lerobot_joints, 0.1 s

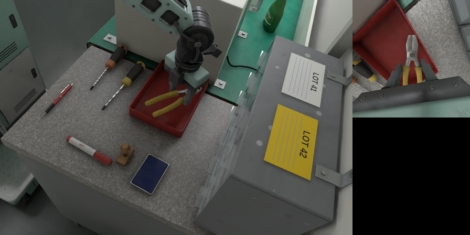R joints -10 61 15 65 -16 55 -41, 839 77 78, 0 0 -100, 93 -37 0, 48. Torso joints 643. Camera 944 -416 676, -11 57 -82, 91 39 14
{"j1.pos": -10.1, "j2.pos": 61.2, "j3.pos": 15.0, "j4.pos": 65.3, "j5.pos": -16.0, "j6.pos": 55.1, "j7.pos": -41.3, "grip.pos": 43, "t1.pos": 642.9}

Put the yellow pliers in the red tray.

{"j1.pos": -10.5, "j2.pos": 62.0, "j3.pos": 15.6, "j4.pos": 63.7, "j5.pos": -16.7, "j6.pos": 56.5, "j7.pos": -43.6, "grip.pos": 35, "t1.pos": 643.0}
